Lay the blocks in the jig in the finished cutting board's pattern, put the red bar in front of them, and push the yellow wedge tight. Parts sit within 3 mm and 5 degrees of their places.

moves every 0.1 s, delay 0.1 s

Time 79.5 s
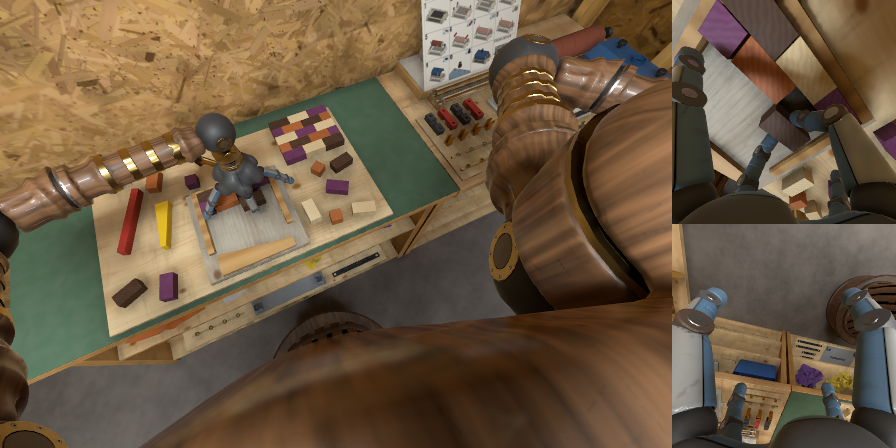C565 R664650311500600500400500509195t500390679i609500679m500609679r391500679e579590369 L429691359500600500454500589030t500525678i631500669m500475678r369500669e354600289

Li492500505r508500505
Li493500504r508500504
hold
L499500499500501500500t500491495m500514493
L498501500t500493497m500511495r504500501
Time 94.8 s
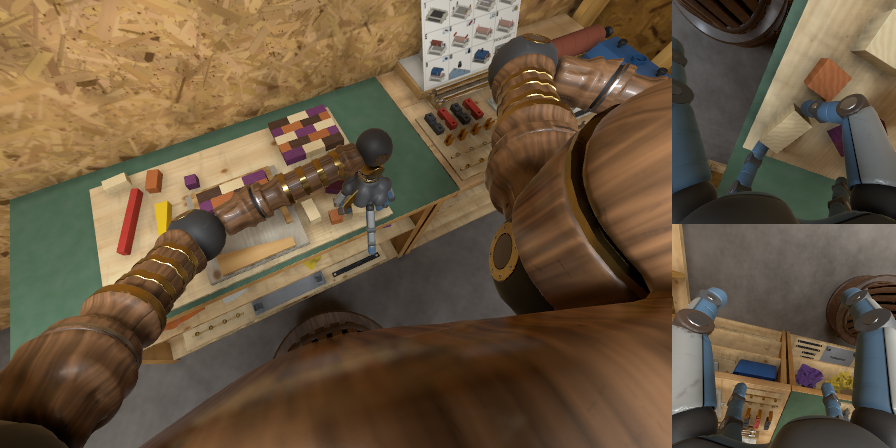C565 R663650311500600500400500509195t500390679i609500679m500609679r391500679e578590369 L514697355500600500401500487070t500544679i646500657m500455679r357500660e423635304

Lt500498498i499500501m500506497r498500498
Lt500494496i494500505m500513494r501500501
Lt500489495i492500506m500519492r505500504
L499496499i492500506m500516494r508500506
L499481499t500487495i492500506m500516494r509500507
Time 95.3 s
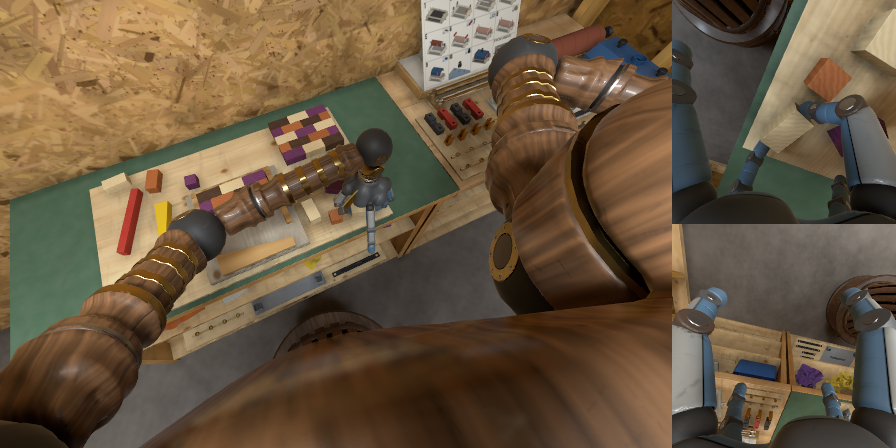C565 R663650311500600500400500509195t500390679i609500679m500609679r391500679e578590369 L514697355500600500401500487067t500544678i639500662m500458678r361500663e423635304

L496464499i492500505r508500506
L481458500500498500500i492500505r508500505e485489508
L465462502500496500500t500488496i492500505r504500502e469484508
L452474503500495500500i493500504r502500501e453475510
L444487503500494500500i493500504r505500503e444471507
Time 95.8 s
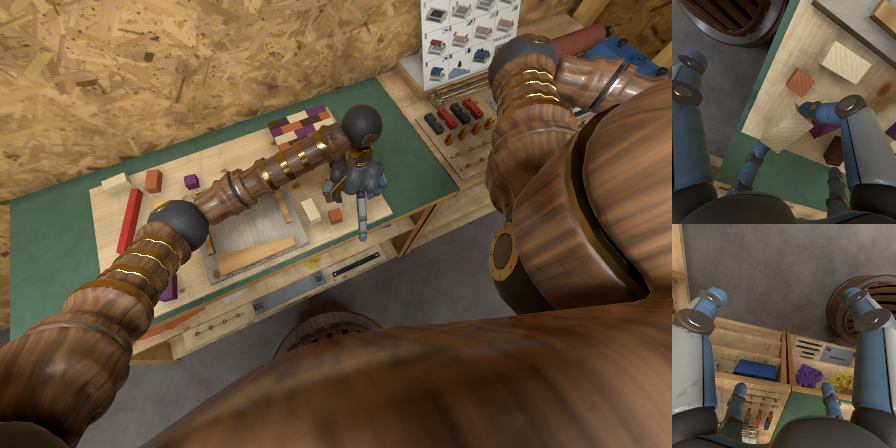C565 R663650311500600500400500509195t500390679i609500679m500609679r391500679e578590369 L504679356500600501401501483066t500543678i628500670m500457678r372500671e415630307

L440496503499493500500i493500504r507500504e445478498
L440499504498493500500e453490488
L440500503499493500500i495500503e460499481
L441499503499493500500i495500503r503500501e463501478
L441499503499493501500e465500478
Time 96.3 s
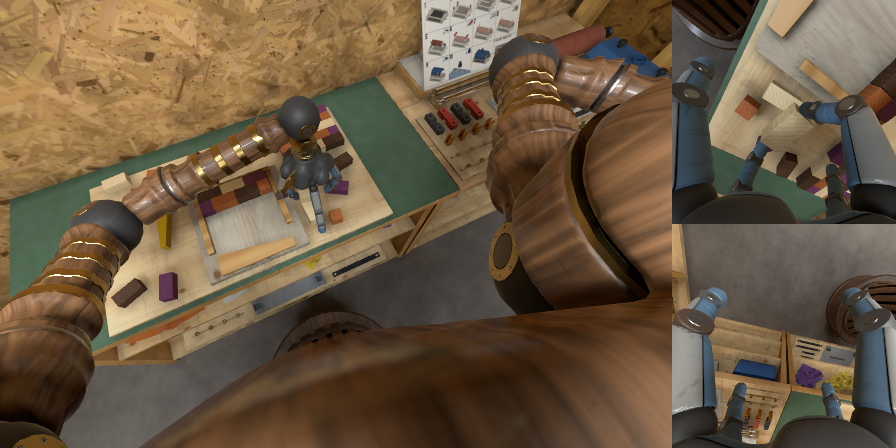C565 R664650311500600500400500509195t500390679i609500679m500609679r391500679e578590369 L473678358501600501404501471066t500543678i619500675m500457678r378500675e388622302

L441500504500493501500r503500501e468499478
L441501504500493501500r504500501e469499476
L444503503499494500500e473499477
L454508502500495500500e480501481
L467512501500496501500
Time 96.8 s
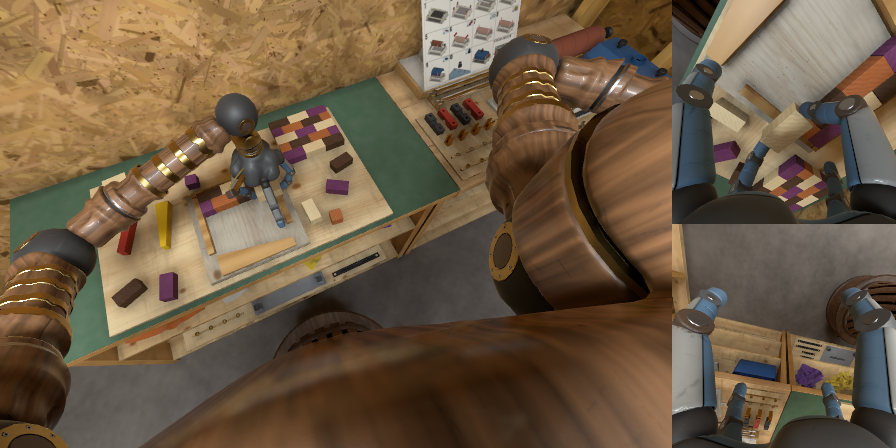C565 R664650311500600500400500509195t500390679i609500679m500609679r391500679e579590369 L442679360501600500408501460066t500543678i616500677m500457678r384500677e370623288

L483509500
L495504500
hold
hold
L499499498
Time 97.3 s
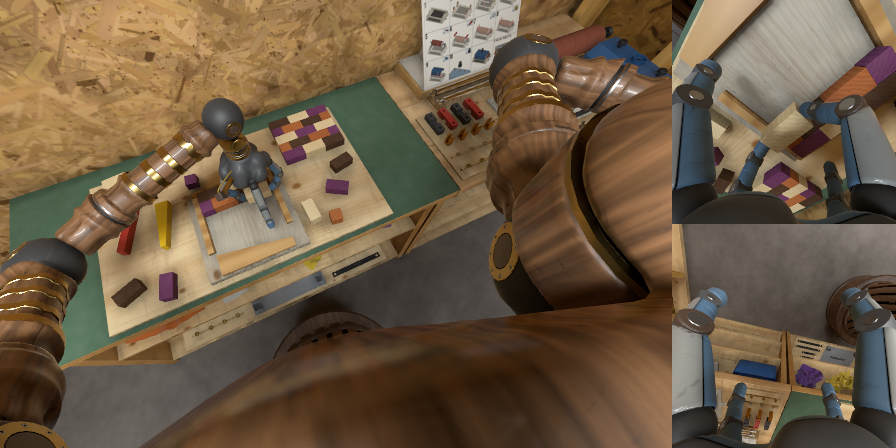C565 R664650311500600500400500509195t500390679i609500679m500609679r391500679e579590369 L436683361500600500410500457066t500543678i616500677m500457678r385500677e366624283

hold
hold
hold
L501511499501499498500t500491497i499500500m499513496
L501521499502499497500t500492498m499510497
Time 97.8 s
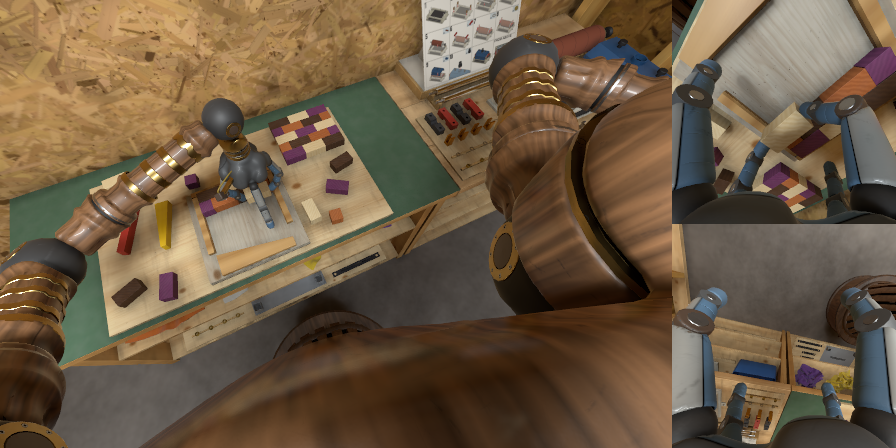C565 R664650311500600500400500509195t500390679i609500679m500609679r391500679e579590369 L436683361500600500410501457066t500543678i616500677m500457678r385500677e366624283

L501522500t500494498m500508497
L500515502m500507498
L501509503t500495498i502500499m501506498r499500500
L502504504t500496499i504500498r497500499
L501501503i506500498m500506499r495500498
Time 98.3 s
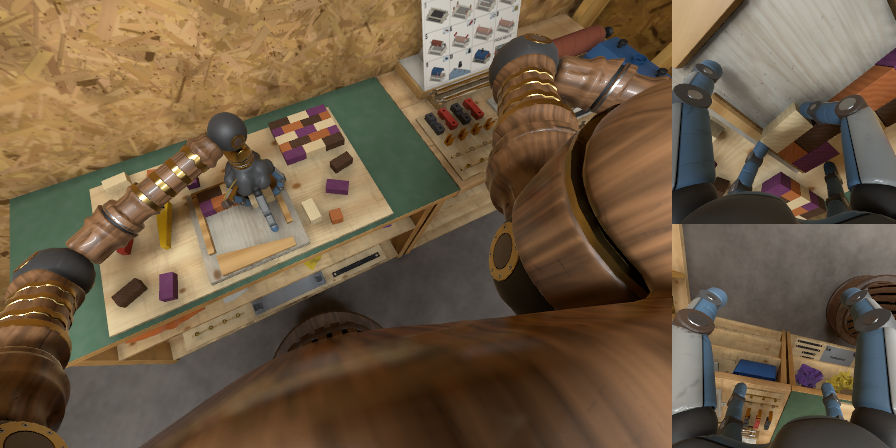C565 R664650311500600500400500509195t500390679i609500679m500609679r391500679e579590369 L437692362503600501410503457067t500544678i616500677m501457678r384500676e368628281

Li506500497m498504499r494500497
Li505500497m497503500r494500497
Li505500498r495500497
Lt500496499i503500499m497502500r497500499
L499499499t500499500i499500501m499501500r501500501
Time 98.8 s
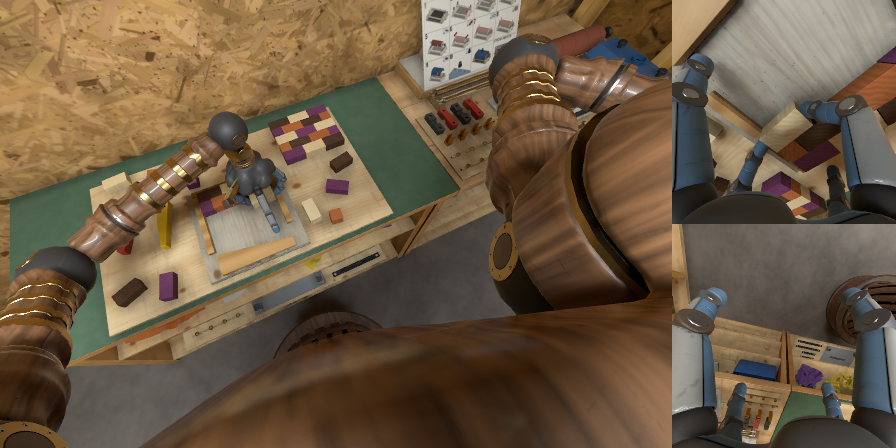C565 R664650311500600500400500509195t500390679i609500679m500609679r391500679e579590369 L437692363503600502410503457068t500545679i625500673m502458678r376500673e368628281

Lt500501500i496500502m500499500r503500502
L499498499t500501500
L500494499t500502500m500498500
L502478499500498500500t500502500m500498500r501500500
L508463500500495500500t500504500i504500498m500495500r496500498e501487515
L528466505499485500500i514500491m499495500r486500491e517491526
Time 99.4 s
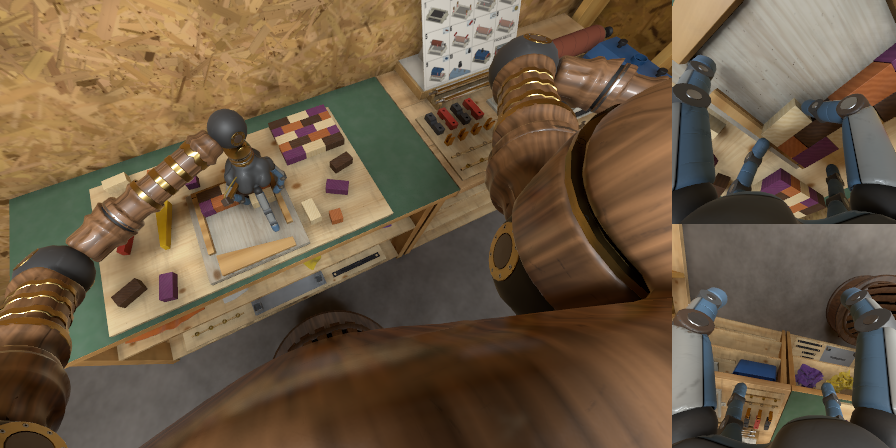C565 R664650311500600500400500509195t500390679i609500679m500609679r391500679e579590369 L437688363503600502410503456073t500548679i622500674m502455679r378500674e368627282

L549478510499475500500i516500490m498496500r484500490e537499534
L561490512498470501500i516500489m498497500r484500489e549505535
L563496513499469501500i511500491r489500491e553505532
L563500513500468500500i507500494r493500494e554504528
L561501512500468500500i504500496r496500496e554502525
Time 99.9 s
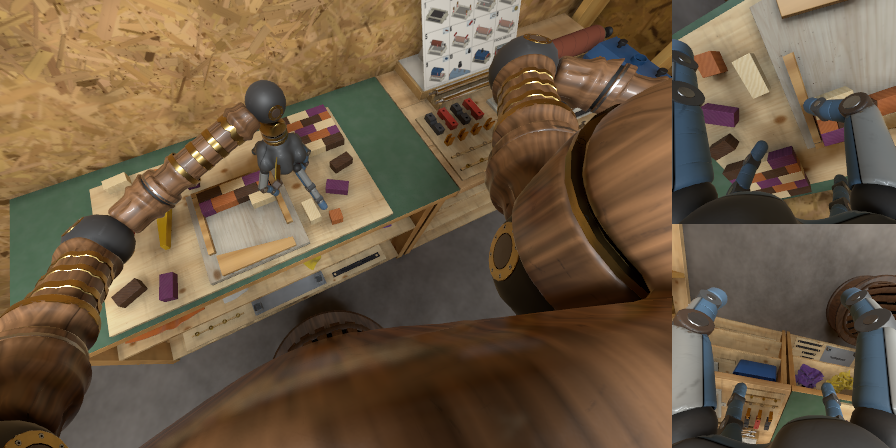C565 R664650311500600500400500509195t500390679i609500679m500609679r391500679e578590369 L462678368501600500438501421082t500551679i642500661m500450679r359500662e386626298

L560507511500469500500i503500497r497500498e555502522
L556515511501472501500i505500496e553502517
L540526508501480500500e539505507
L522531504502489499500
L507522501502495499500
